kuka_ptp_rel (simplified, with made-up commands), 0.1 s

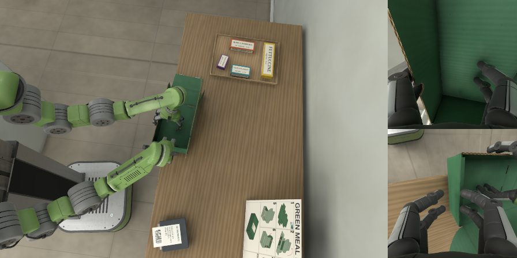R joints -28 13 64 30 52 -114 -9, 549 123 885, 9 33 -94, 21 91 35, 30, tips 19 -23 146, 18 23 145, -18 23 145, -18 -22 146. L joints 11 16 58 27 64 -149 -142, 536 273 829, -21 -8 -97, 96 -22 -18, 93, tips 19 55 146, 18 -54 147, -18 -54 146, -18 54 147. Torso joints 643. Base. Camera 639 -213 2089, 2 34 -94, 100 -2 1

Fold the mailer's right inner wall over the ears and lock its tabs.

R: GRIP(30.7)
L: GRIP(103.9)
